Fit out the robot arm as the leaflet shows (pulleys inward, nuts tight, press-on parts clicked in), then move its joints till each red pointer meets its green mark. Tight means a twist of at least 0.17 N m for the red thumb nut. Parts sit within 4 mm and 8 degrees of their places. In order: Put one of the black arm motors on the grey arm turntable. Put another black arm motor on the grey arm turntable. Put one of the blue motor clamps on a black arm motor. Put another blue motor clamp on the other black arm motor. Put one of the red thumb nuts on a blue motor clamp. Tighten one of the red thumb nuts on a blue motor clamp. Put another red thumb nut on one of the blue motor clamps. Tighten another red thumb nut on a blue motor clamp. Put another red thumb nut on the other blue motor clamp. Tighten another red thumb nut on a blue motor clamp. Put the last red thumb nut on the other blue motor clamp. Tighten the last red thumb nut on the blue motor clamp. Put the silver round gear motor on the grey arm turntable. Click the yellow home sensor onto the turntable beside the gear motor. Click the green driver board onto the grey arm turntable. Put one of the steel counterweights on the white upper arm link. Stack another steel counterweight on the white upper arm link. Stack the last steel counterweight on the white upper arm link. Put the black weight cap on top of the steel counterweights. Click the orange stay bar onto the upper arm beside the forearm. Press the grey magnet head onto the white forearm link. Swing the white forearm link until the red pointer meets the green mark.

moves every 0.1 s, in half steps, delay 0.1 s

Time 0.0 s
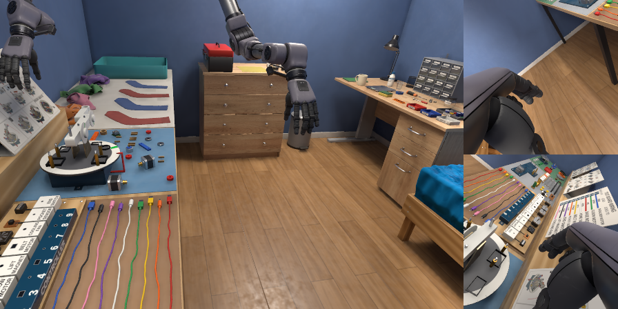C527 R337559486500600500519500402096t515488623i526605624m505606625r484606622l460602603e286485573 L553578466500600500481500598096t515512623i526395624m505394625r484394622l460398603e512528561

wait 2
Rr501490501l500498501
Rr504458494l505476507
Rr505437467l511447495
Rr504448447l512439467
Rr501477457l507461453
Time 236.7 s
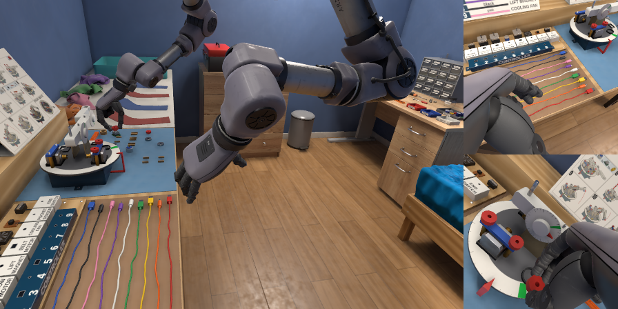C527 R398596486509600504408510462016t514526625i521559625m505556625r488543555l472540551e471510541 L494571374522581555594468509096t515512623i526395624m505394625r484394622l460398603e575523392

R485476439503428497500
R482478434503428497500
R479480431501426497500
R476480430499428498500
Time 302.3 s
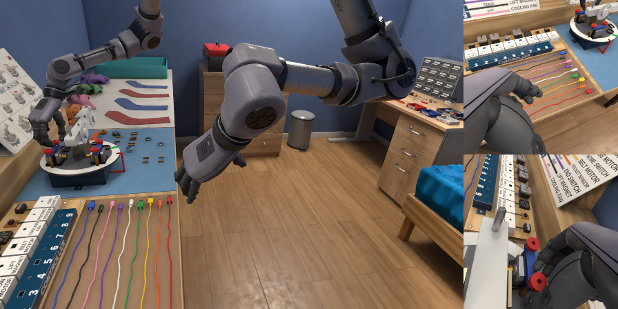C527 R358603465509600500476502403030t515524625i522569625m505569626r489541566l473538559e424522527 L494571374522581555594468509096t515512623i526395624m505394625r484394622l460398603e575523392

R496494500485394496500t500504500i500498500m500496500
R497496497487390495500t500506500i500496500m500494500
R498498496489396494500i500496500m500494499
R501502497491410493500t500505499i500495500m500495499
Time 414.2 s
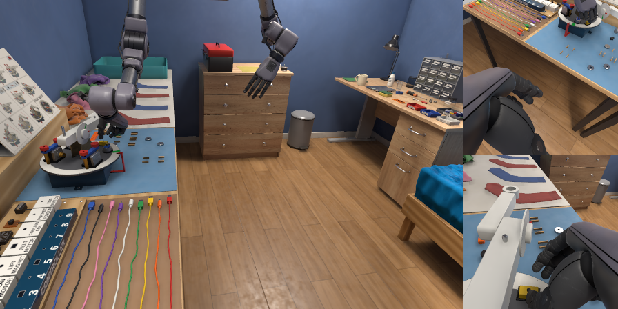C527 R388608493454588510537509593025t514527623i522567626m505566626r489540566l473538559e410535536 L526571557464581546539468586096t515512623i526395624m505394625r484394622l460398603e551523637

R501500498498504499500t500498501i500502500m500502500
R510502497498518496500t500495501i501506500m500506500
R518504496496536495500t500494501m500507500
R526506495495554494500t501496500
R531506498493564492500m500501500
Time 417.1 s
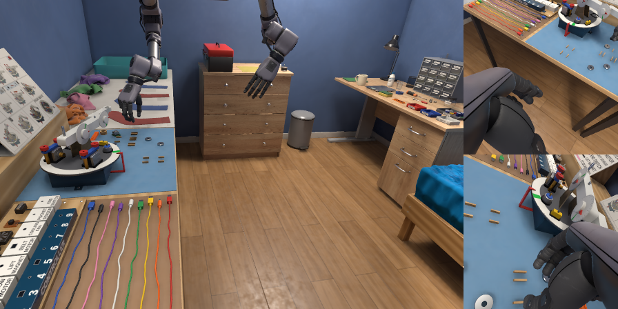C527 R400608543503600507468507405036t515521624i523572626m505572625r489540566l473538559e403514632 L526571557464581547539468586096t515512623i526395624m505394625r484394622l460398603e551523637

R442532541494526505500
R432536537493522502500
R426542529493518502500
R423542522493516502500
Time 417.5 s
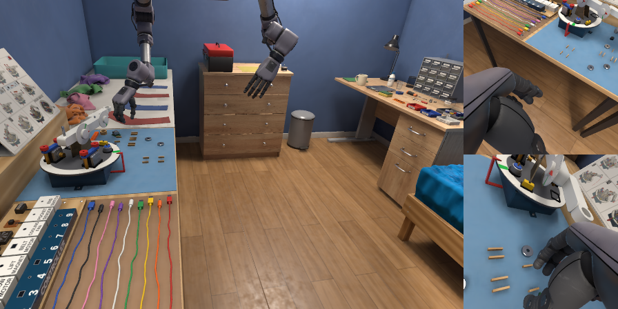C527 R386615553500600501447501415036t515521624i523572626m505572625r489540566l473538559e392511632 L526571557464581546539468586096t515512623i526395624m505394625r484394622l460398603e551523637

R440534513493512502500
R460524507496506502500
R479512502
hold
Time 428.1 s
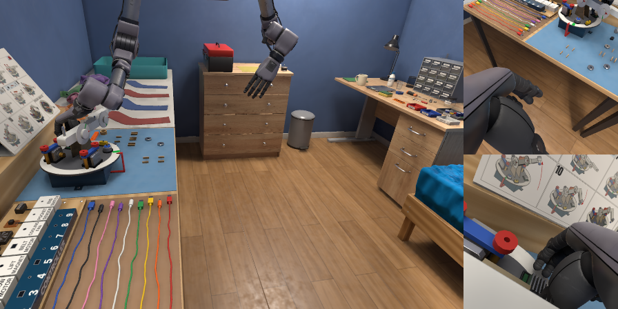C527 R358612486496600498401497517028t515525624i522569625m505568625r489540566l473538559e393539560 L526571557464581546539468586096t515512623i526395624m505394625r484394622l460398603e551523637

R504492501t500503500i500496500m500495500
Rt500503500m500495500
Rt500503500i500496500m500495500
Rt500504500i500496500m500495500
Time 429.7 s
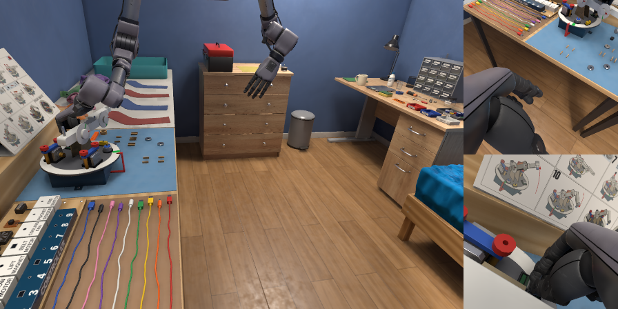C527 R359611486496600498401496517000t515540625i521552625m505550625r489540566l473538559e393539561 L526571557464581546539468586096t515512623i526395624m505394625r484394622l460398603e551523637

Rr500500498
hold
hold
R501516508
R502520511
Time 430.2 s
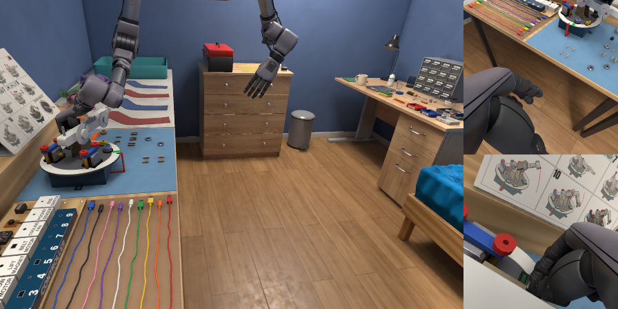C527 R359611486496600498401497516000t515540624i521551625m505549625r489540563l473537558e393539561 L526571557464581546539468586096t515512623i526395624m505394625r484394622l460398603e551523637

R502524514
R502526514
R505530516t501509497m500499500l500501499
R506532519
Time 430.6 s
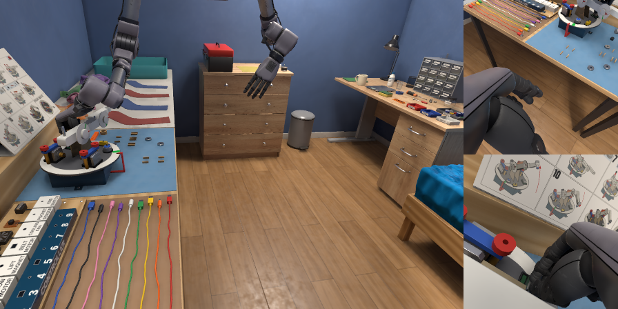C527 R358611486496600497401496516000t515539625i521550624m505547624r489540563l473537557e393539561 L525571557464581546539468586096t515512623i526395624m505394625r484394622l460398603e551523637

R505528516t502511496i500498499m500498499r500500499
R504522511t502512496m500497499l500500499
R504514508t502513495i500497498r500501498
R504510505t502514494i500496498m500496498l500500499
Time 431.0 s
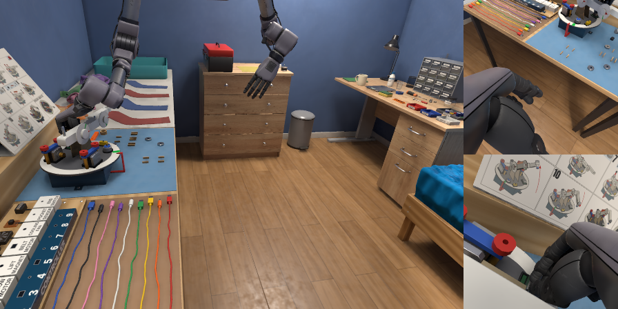C527 R359611486496600497401496516000t515539624i521551624m505547624r489540562l473538556e393539561 L525571557464581546539468586096t515512623i526395624m505394625r484394622l460398603e551523637

R502508504t502515494
Rt502516494i500495498m500495498l500500499
hold
Rt502518493i500494498m500495497r500500499
R501504506
R500490503t502510496i500500499m500502500r500500501l500500501
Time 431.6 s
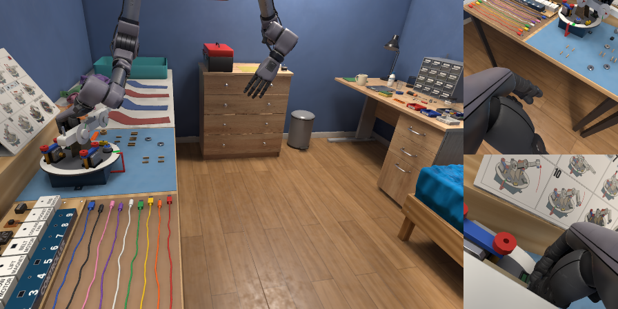C527 R359611486496600498401496517000t515540624i521550624m505546623r488541561l473538555e393539561 L526571557464581546539468586096t515512623i526395624m505394625r484394622l460398603e551523637

R499470502t501494500i501511501m500514502r500499504l500500503
R497446498t500483501i502516501m500522502r500499505l500499504
R500434497t500481502m500517501r500499504
R500434500t499487501i501511501m500512501
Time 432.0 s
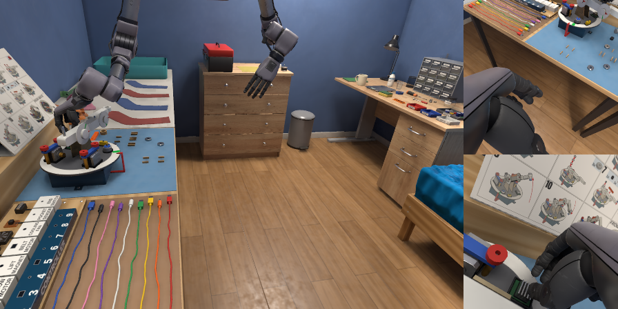C527 R359603486496600498401496517015t516532624i522563625m505563625r489540565l473538558e391538563 L526571557464581546539468586096t515512623i526395624m505394625r484394622l460398603e551523637

R500438500m500505500l500500501
R500450500
R500466500
R500482500
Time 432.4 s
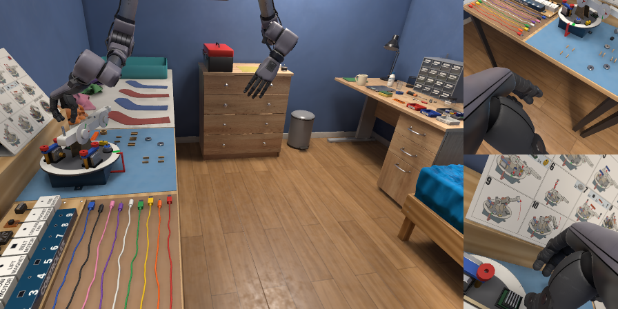C527 R359591486496600498401497517031t515524624i523570626m505570625r489540566l473537559e386537565 L526571557464581546539468586096t515512623i526395624m505394625r484394622l460398603e551523637

hold
hold
hold
R497504500494500501500
R496512502489500502500
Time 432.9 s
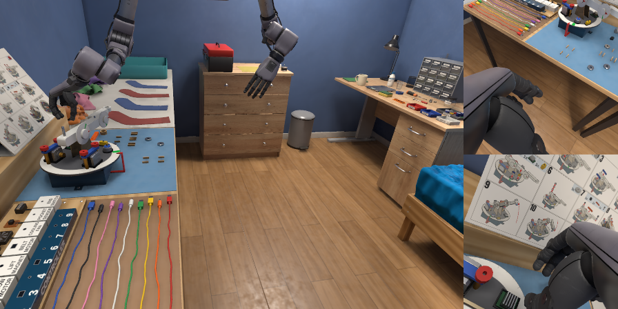C527 R359589486496600497401497517032t515524624i523570626m505571625r489540566l473537560e386537565 L526571557464581546539468586096t515512623i526395624m505394625r484394622l460398603e551523637

R496542505485498504500
R499572504484498505500
R504584505486498502500
R502574501492498501500
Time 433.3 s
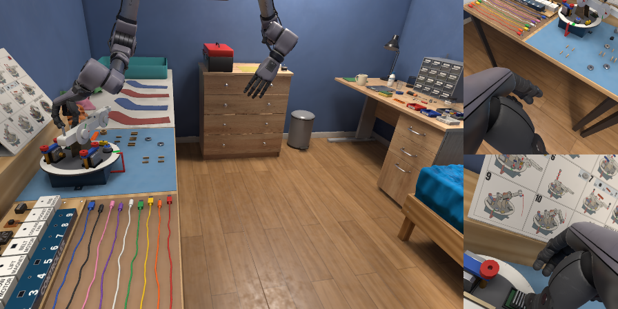C527 R358598486494599488401496516032t515524624i523570626m505571625r489540566l473537560e388538569 L526571557464581547539468586096t515512623i526395624m505394625r484394622l460398603e551523637

R500560503
R502538501497500500500
R500520500
R500506500
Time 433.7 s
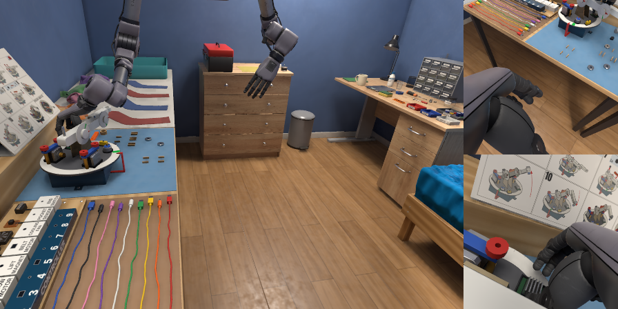C527 R358611487493598484401496516032t515524624i523570626m505571625r489540566l473537560e392539568 L526571557464581546539468586096t515512623i526395624m505394625r484394622l460398603e551523637

hold
hold
R499502502
R499504502498500499500
R499508502
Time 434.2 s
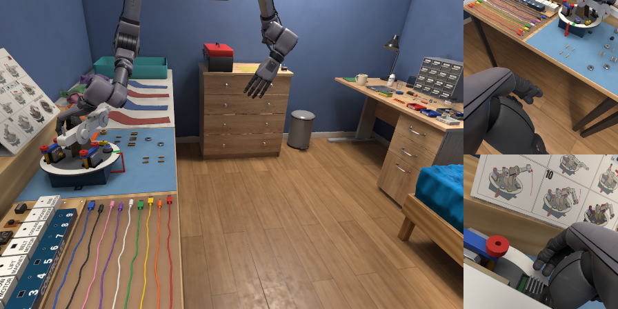C527 R358612487493598484401496516032t515524624i523570626m505571625r489540566l473537560e392539568 L526571557464581546539468586096t515512623i526395624m505394625r484394622l460398603e551523637

R500512500
R500510500
R500508500
R500506500
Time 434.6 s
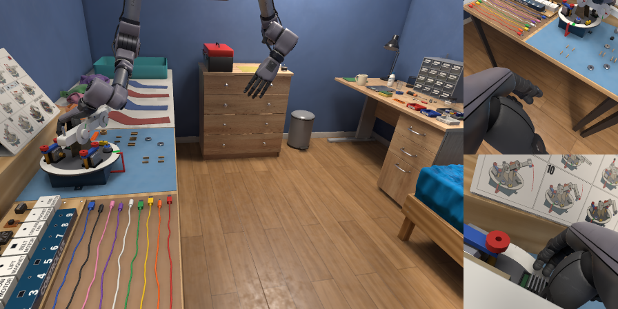C527 R358614487494598483401496516032t515524624i523570626m505571625r489540566l473537560e392539568 L526571557464581546539468586096t515512623i526395624m505394625r484394622l460398603e551523637

R501506498
hold
hold
Rt500503500i500497500m500498500
Rt500506500i499494500m500495500
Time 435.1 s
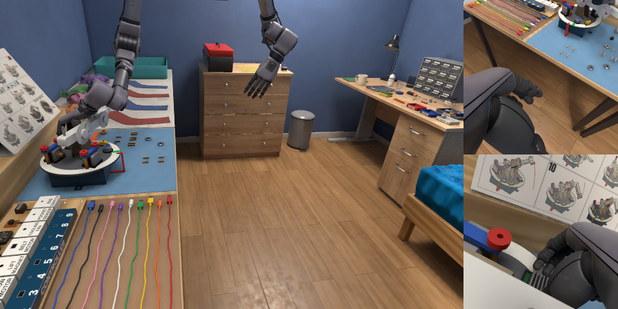C527 R358615487494598483401496516032t515524624i523570626m505571625r489540566l473537560e393539567 L526571557464581546539468586096t515512623i526395624m505394625r484394622l460398603e551523637

Ri499493500
Rt500505500i499493500m500495500
Rt500502500i499493500m500495500
Rt500499500i500498499m500498500
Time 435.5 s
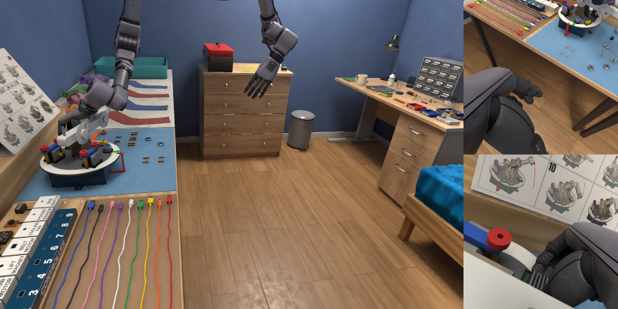C527 R358615487494598483401496516021t515529625i522563626m505565625r489540566l473537560e393539567 L526571557464581546539468586096t515512623i526395624m505394625r484394622l460398603e551523637

Rt501509497i500495498m500497498r500500499l500500499
Rt502518495i499492497m500494497r500500497l500500497
Rt503524491i499488496m500490495
R500500500t502522492r500500497
Rt502522492i499488496m500488495r500500497l500500498
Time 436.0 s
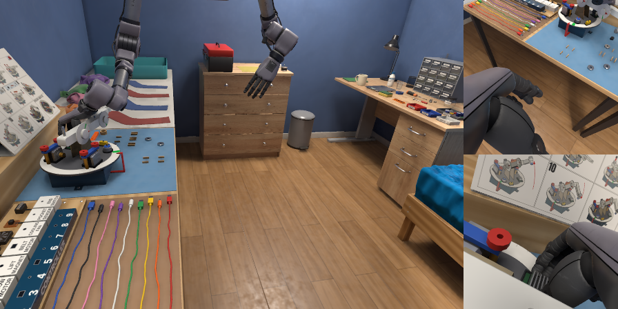C527 R358615487494598483401496516018t515530624i522562625m505565625r489540563l473538557e393539567 L526571557464581546539468586096t515512623i526395624m505394625r484394622l460398603e551523637

Rt502522493l500500498
Rr500500497l500500498
Rr500501497l500500498
R500498500
Rr500501498l500501498
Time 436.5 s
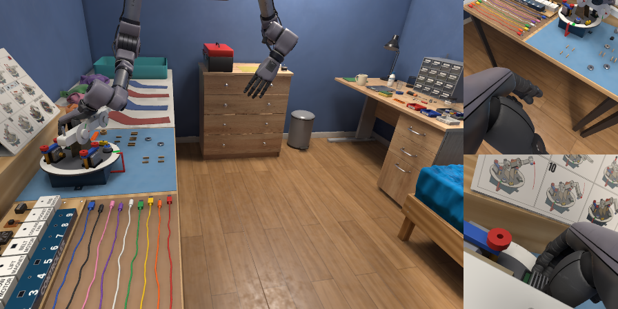C527 R358615487494598483401496516018t515530624i522562625m505565625r489540559l473537554e393539567 L526571557464581546539468586096t515512623i526395624m505394625r484394622l460398603e551523637

R500496500
R500494500r500501498l500501498
hold
hold
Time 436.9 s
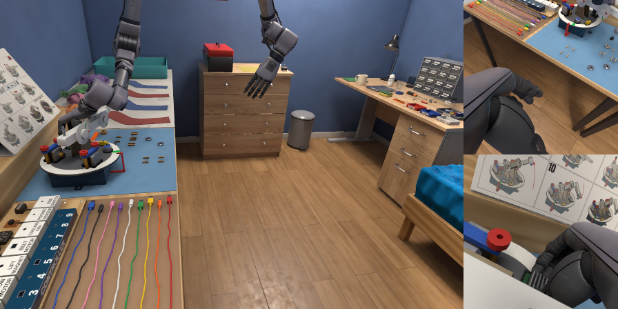C527 R358615487494598483401496516018t514530624i522562626m505565625r488541557l473538552e392539567 L526571557464581546539468586096t515512623i526395624m505394625r484394622l460398603e551523637

R498498499r500501499l500501499
R498502499t502516495i499491497m500491496r500501500
Rt501506499i500497499m500497499
Rt500501500i500501500m500501500r500499501l500499501
Rt500500499i500501500r500499500
Rt500500499i500501500m500502500
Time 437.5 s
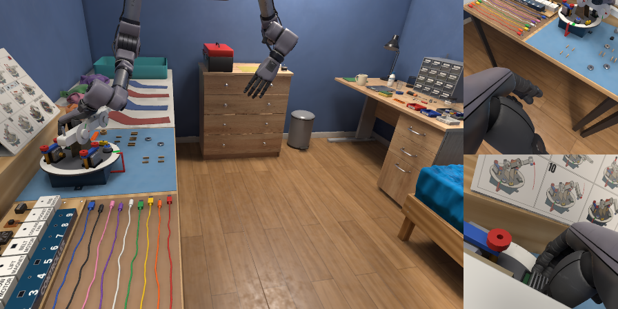C527 R358615487494598483401496516020t514529625i522563626m505565625r488542556l473539551e392539567 L526571557464581546539468586096t515512623i526395624m505394625r484394622l460398603e551523637

Rt500499500i500501500
Rt500498500i500503500m500504500
Rt500494500i501508500m500506500r500499503l500500502
Rt501495500i501506500m500504500r500499505l500499505
Rt501497500m500501500r500499505
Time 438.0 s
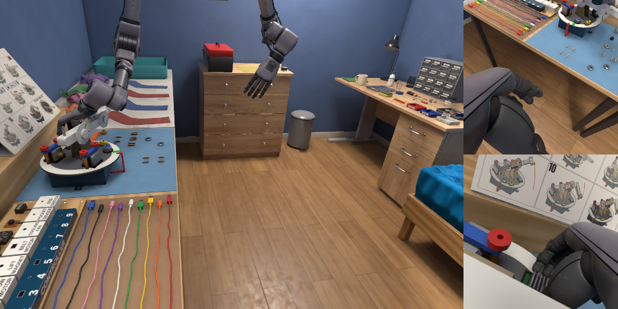C527 R358615487494598483401496516030t514525624i522568626m505571625r488541557l473538553e392539567 L526571557464581546539468586096t515512623i526395624m505394625r484394622l460398603e551523637

R499498502r500499506l500499505
R488488503r500499505l500500503
R478476503
R478472503r500500502l500500501
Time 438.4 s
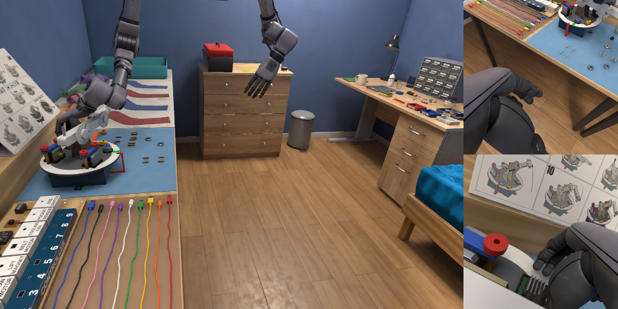C527 R356613487494598483401496516034t515521624i523570626m505571625r489540564l473537559e391539568 L526571557464581546539468586096t515512623i526395624m505394625r484394622l460398603e551523637

R480476503t500504500
R489488502t500502500
hold
hold
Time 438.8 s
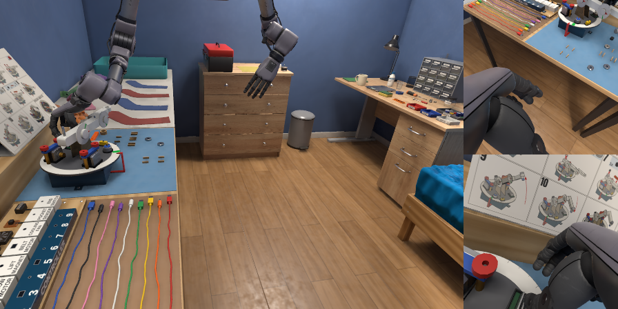C527 R353609487494598483401496516032t515523624i523570626m505571625r489540566l473537559e387538569 L526571557464581546539468586096t515512623i526395624m505394625r484394622l460398603e551523637

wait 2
Rt500496501i501505501m500496498
Rt500485502i502516502m500483487
Rt500473501i502525501m500474469
Rt500470498i502526499m500478460
Rt500478497i502519497m500490468
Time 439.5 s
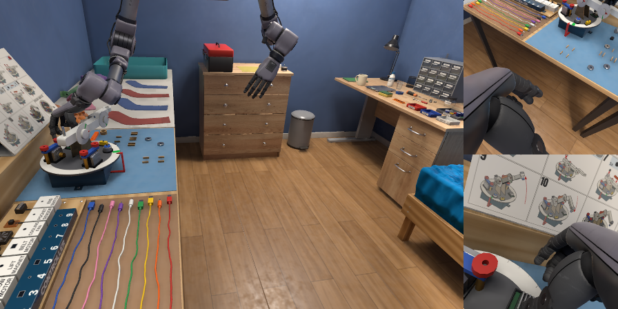C527 R353609487494598483401496516045t515509627i524586628m505553611r489540566l473537559e387538569 L526571557464581546539468586096t515512623i526395624m505394625r484394622l460398603e551523637

Rm500499480
Rm500500491
Rm500500495
R498500503t500506501i500499500
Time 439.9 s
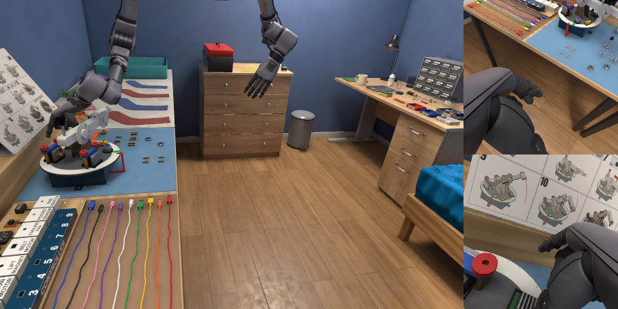C527 R353609487494598483401496516071t515488623i526605625m505544576r489540566l473537559e387538569 L526571557464581546539468586096t515512623i526395624m505394625r484394622l460398603e551523637

R488498523501496498500t500510501i499495501
R478498546504492495500t500512501i499492501
R477502568505490494500t500511499i499490500
R483504580505490494500t500511494i499490500
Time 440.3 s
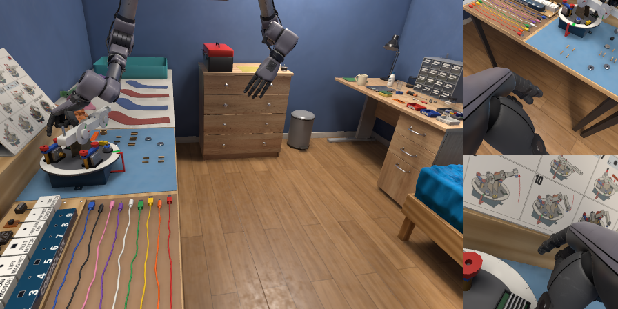C527 R351609491495599484401497514062t515495624i525601625m505543574r489540566l473537559e383536575 L526571557464581546539468586096t515512623i526395624m505394625r484394622l460398603e551523637

R494510588507492490500t500511489i499490495
R503514590510494490500t500511486i499490491
R512516584509498492500t500510490i499490487
R516520585509500492500t500504494i499491488
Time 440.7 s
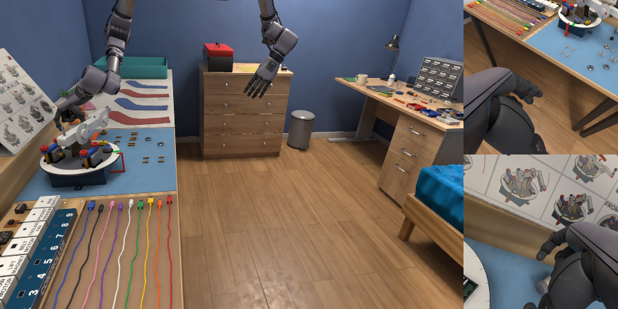C527 R349611511503599490400503507037t515512614i524585621m505543574r489540566l473537559e375530591 L526571557464581547539468586096t515512623i526395624m505394625r484394622l460398603e551523637

R524522585509502492500t500503498i500496493
R530522580509506492500t500502499i500496497
R537522578507508490500t500504500i500499499
R543522572507510490500t501506499i500497499m500500499r500500499l500500499
